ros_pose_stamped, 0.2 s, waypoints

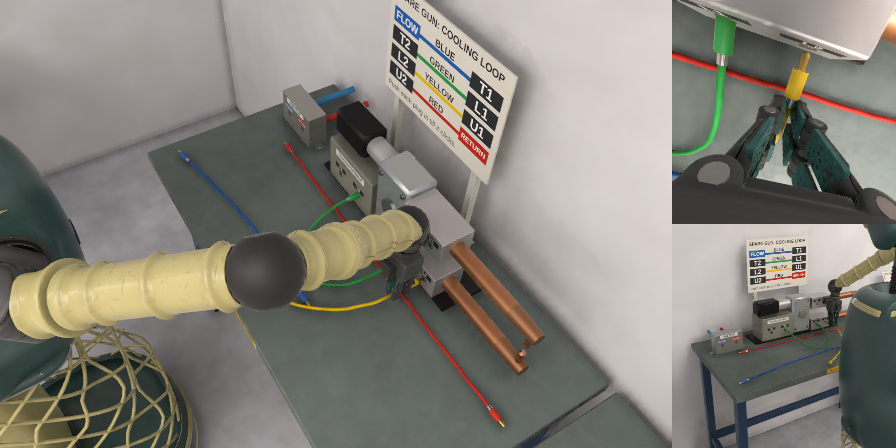R 796 -408 65, -1 0 -100, -1 -100 0, 9. Camera 228 -1034 1321, 34 54 -78, 85 -52 1
pose: {position: {x: 0.7959, y: -0.4084, z: 0.0646}, orientation: {x: 1.000, y: -0.007, z: -0.005, w: 0.001}}
gripper: {position: 0.0092}

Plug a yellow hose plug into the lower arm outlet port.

pose: {position: {x: 0.8086, y: -0.4068, z: 0.0606}, orientation: {x: 1.000, y: -0.007, z: -0.005, w: 0.001}}
gripper: {position: 0.0000}
